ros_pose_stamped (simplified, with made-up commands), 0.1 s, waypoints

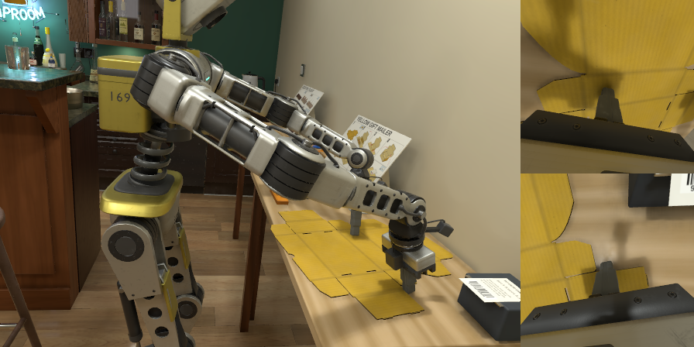R 608 -242 15, 31 10 -95, 32 -95 0, 0. L 556 10 16, 3 -26 -96, 11 -96 26, 0. Base. Camera 200 -931 480, 7 95 -32, 99 -4 11
right_pose: {position: {x: 0.6080, y: -0.2425, z: 0.0150}, orientation: {x: -0.973, y: -0.160, z: -0.161, w: 0.026}}
right_gripper: {position: 0.0000}
left_pose: {position: {x: 0.5560, y: 0.0099, z: 0.0164}, orientation: {x: 0.989, y: 0.056, z: 0.007, w: 0.133}}
left_gripper: {position: 0.0000}
base: {forward: 0.0000, left: 0.0000, turn_left: 0.000}

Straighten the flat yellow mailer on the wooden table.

right_pose: {position: {x: 0.5639, y: -0.2481, z: 0.0112}, orientation: {x: -0.995, y: -0.073, z: -0.071, w: 0.004}}
left_pose: {position: {x: 0.5565, y: 0.0112, z: 0.0123}, orientation: {x: 0.990, y: 0.059, z: 0.008, w: 0.130}}
